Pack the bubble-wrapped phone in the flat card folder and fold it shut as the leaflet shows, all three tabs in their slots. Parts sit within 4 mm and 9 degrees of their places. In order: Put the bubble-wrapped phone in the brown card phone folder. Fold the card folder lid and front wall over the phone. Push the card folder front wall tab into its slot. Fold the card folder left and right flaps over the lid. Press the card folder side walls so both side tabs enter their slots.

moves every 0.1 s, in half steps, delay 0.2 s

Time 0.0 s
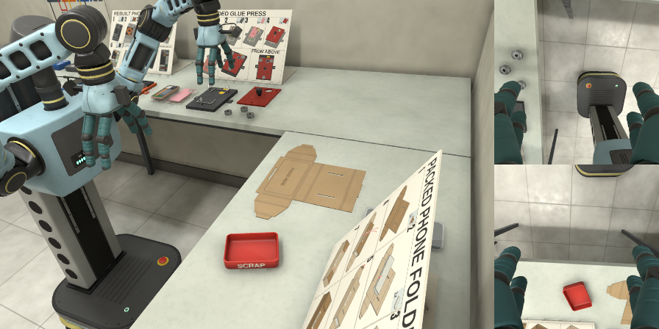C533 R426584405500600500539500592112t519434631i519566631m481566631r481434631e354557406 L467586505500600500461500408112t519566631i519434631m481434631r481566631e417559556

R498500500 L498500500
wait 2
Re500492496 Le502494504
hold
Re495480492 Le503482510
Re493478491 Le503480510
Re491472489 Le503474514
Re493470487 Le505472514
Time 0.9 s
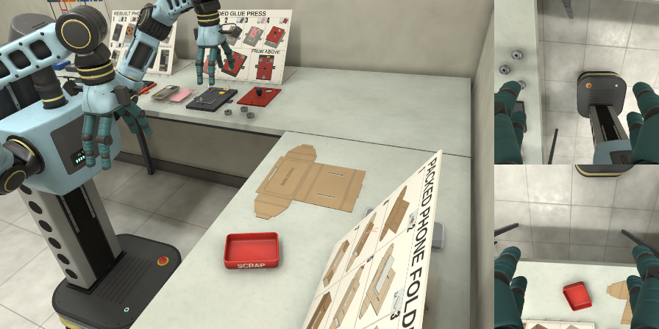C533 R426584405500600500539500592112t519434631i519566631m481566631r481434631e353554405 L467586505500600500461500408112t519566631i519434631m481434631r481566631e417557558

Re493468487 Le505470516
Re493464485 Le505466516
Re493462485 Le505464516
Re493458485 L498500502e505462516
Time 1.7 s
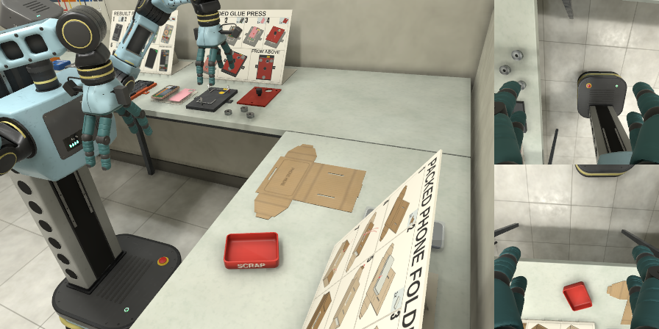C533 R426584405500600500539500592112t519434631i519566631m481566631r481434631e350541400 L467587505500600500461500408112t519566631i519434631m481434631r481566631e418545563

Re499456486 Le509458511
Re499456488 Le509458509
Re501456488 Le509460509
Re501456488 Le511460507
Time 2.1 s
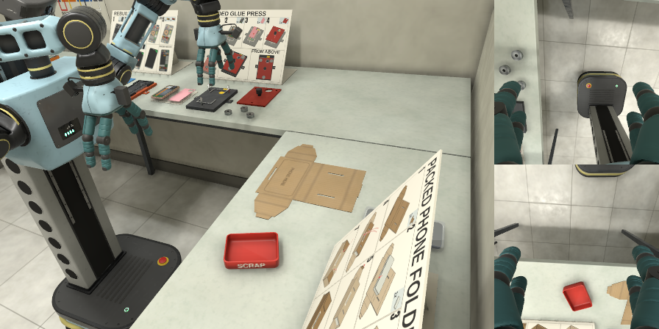C533 R426584405500600500539500592112t519434631i519566631m481566631r481434631e349533397 L467587505500600500461500408112t519566631i519434631m481434631r481566631e420538565

Re503456488 Le511460507
Re505456490 Le510458505
Re505456490 Le510458505
Re507456489 Le510458503
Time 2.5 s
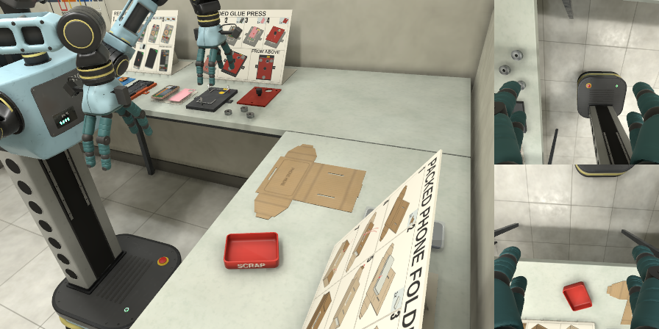C533 R426584405500600500539500592112t519434631i519566631m481566631r481434631e350526396 L467587505500600500461500408112t519566631i519434631m481434631r481566631e421531567

Re507456489 Le512458503
Re509456491 Le512458501
Re509460493 Le510462501
Re507466493 L498496500e510466499
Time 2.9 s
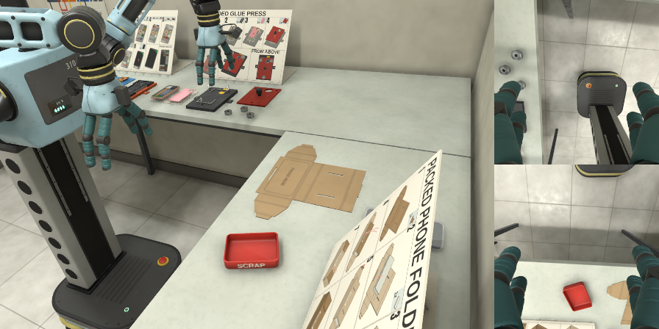C533 R426584405500600500539500592112t519434631i519566631m481566631r481434631e351518394 L467587505500600500461500408112t519566631i519434631m481434631r481566631e423523568

Re508472495 Le508472499
Re508476495 Le508478499
Re506480498 Le506482500
R496496502
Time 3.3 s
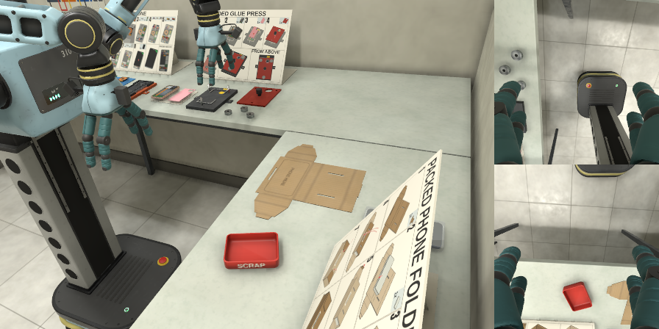C533 R426585405500600500539500592112t519434631i519566631m481566631r481434631e352513393 L467587505500600500461500408112t519566631i519434631m481434631r481566631e424518568

Re504490498 Le504488498
L496498502
hold
hold
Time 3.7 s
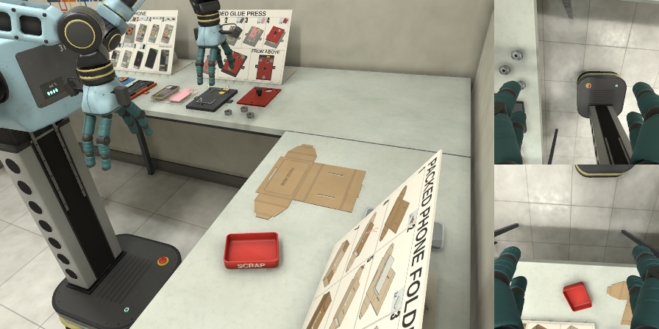C533 R426584405500600500539500592112t519434631i519566631m481566631r481434631e352511393 L467586505500600500461500408112t519566631i519434631m481434631r481566631e425516568

hold
B501500500
B505501498
B512501494
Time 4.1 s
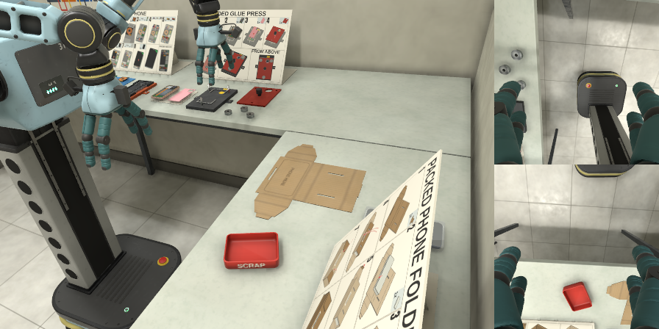C533 R426584405500600500539500592112t519434631i519566631m481566631r481434631e352510393 L466586505500600500461500408112t519566631i519434631m481434631r481566631e425516568

B520502490
B528503486
B535504483
B541504480
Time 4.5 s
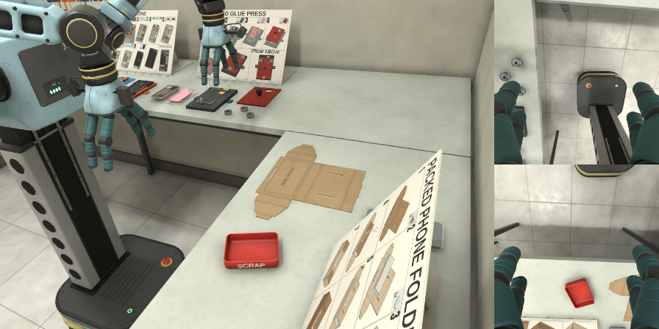C533 R430584401500600500541500591112t519434631i519566631m481566631r481434631e357511390 L473586500500600500459500409112t519566631i519434631m481434631r481566631e434516563

B547504478
B552504475
B556505473
B558505471
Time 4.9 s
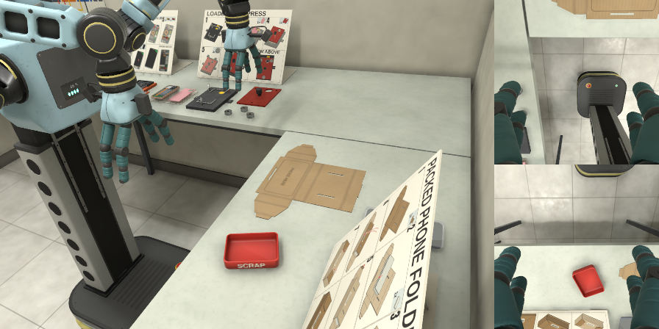C533 R442584390500600500547500588112t519434631i519566631m481566631r481434631e368511383 L491586486500600500453500412112t519566631i519434631m481434631r481566631e455516551

B560505471
B561505471
B561506471
B560505471
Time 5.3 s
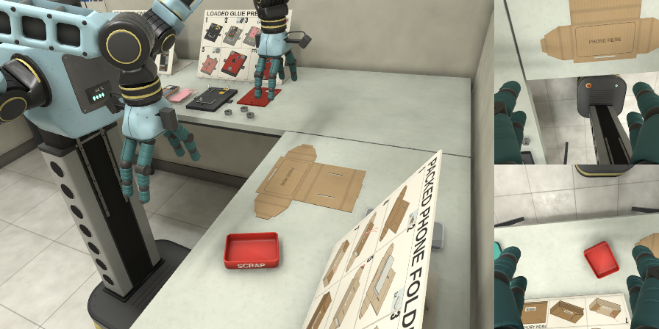C533 R456584374500600500554500584112t519434631i519566631m481566631r481434631e381510373 L513586465500600500446500416112t519566631i519434631m481434631r481566631e482516534

B557505472
B553505474
B548505476
B543504479
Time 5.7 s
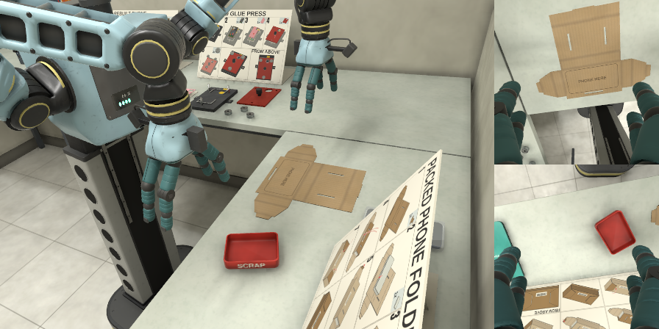C533 R468584357500600500560500580112t519434631i519566631m481566631r481434631e393510363 L532587443500600500440500420112t519566631i519434631m481434631r481566631e507516515

B537503482
B531503485
B524503489
B515502493
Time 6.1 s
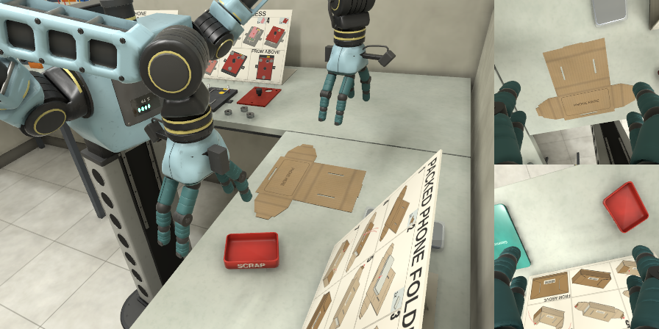C533 R475584345500600500564500576112t519434631i519566631m481566631r481434631e401510355 L544586428500600500435500424112t519566631i519434631m481434631r481566631e523516501

B507501497
hold
hold
hold
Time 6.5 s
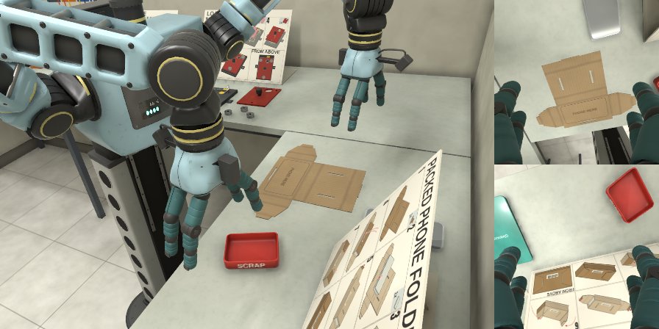C533 R477584343500600500565500576112t519434631i519566631m481566631r481434631e403510353 L547586425500600500434500424112t519566631i519434631m481434631r481566631e527516497

hold
Rt500503500i500497500m500497500r500503500 L512518475500496500500t500497500i500503500m500503500r500497500e516518473
Rt500512500i500488500m500488500r500512500 L524534450500490500500t500493502i500511503m500511503r500489503e530536449
Rt500512500 L536552423500484500500t500498500i500502500m500502500r500498500e544560420
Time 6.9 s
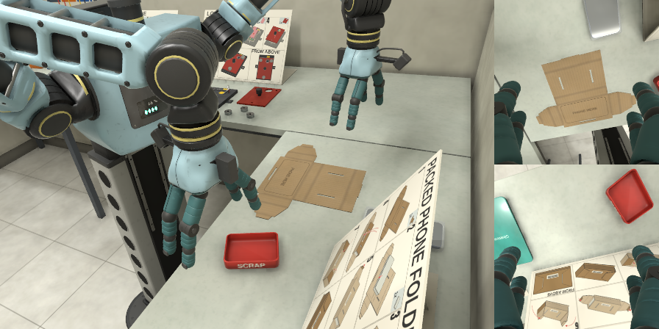C533 R477584343500600500565500576112t519435631i519565631m481565631r481435631e404511353 L547587424500600500435500424112t519565631i519435631m481435631r481565631e527516496

Rt500511500i500489500m500489500r500511500 L545564406500480500500t500491502i500515503m500515503r500485503e545576404
Rt500511499i500490499m500490499r500510499 L548574398498480498500t500502499i500497499m500497499r500503499e540592397
Rt500503500i500495500m500495500r500505500 L548580396498480498500t500503499e526594394
Rt500514500i500478500m500478500r500522500 L543592406498480498500
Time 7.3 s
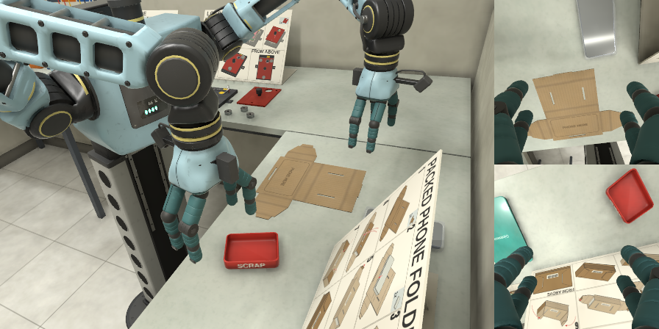C533 R477584343500600500565500576088t519448631i519553632m481553632r481447631e403510353 L553595412499600501441500419098t519558633i519444633m481444633r481556633e533524486

Rt500503500i500496500m500496500r500504500 L538602419498482498500
Rt500516499i500478498m500478498r500522498 L527618440498484498500
Rt500496499i500506499m500506499r500494499 L519624458496488496500
Rt500495500 L510614477496492496500
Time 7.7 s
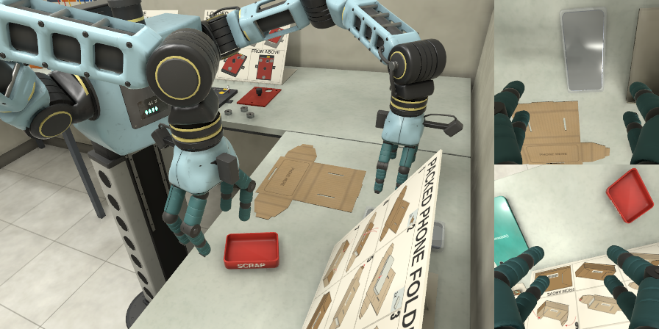C533 R477584342500600500565500576065t519459631i519540632m481540632r481460632e403510353 L561611396499600502451501413109t519563631i519438632m481438632r481562632e535539468

Rt500492500 L503590492
L500554498498498498500
L498526502
hold
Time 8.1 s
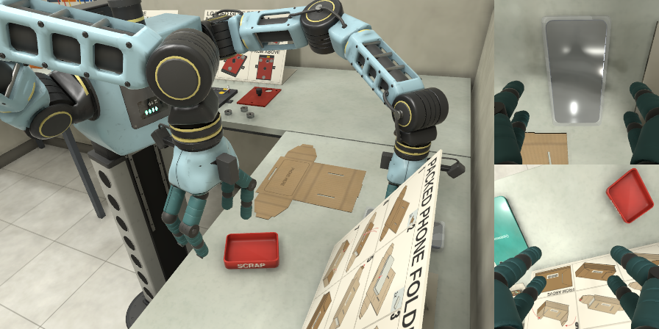C533 R477584342500600500565500576072t519456631i519544631m481544631r481456631e403510353 L563629392499600501455500411109t519563631i519437632m481437632r481563632e534550459

hold
hold
hold
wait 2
R496498504 L496496504
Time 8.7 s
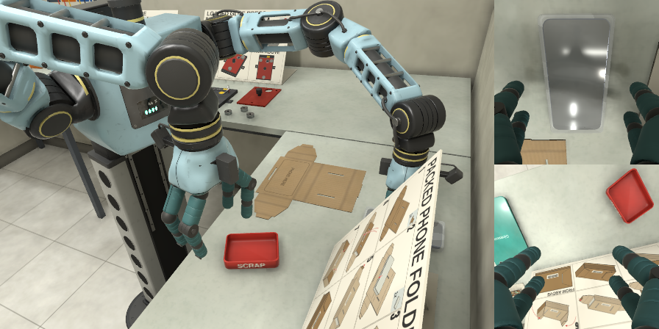C533 R477584343500600500565500576073t519455631i519545631m481545631r481455631e403510353 L563631392500600500455500411109t519563631i519437632m481437632r481563632e534552459

hold
hold
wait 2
Rt500506500i500493500m500493500r500507500 L510530495t500495500i500505500m500505500r500495500
Rt500512500i500487500m500487500r500513500 L517556491500498498500t500488500i500511500m500511500r500489500
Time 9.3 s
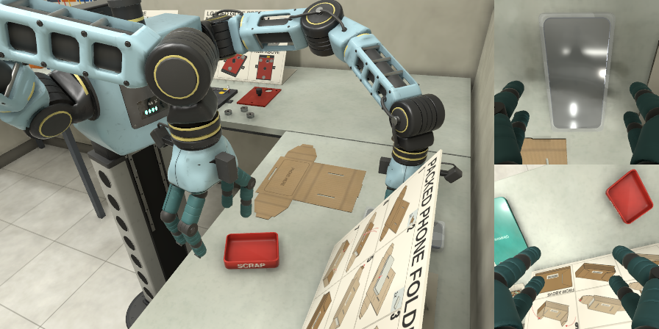C533 R477584343500600500565500576073t519455631i519545631m481545631r481455631e403510353 L563631392500600500455500411109t519563631i519437632m481437632r481563632e535552460

Rt500512500 L515556493
Rt500512500i500488500m500488500r500512500 Lt500489499i500510499m500510499r500490499
Rt500505500i500495500m500495500r500505500 L502508500t500489499i500509499m500510499r500490499
Rt500508499i500487498m500487498r500513498 Lt500495500i500510500m500510500r500490500
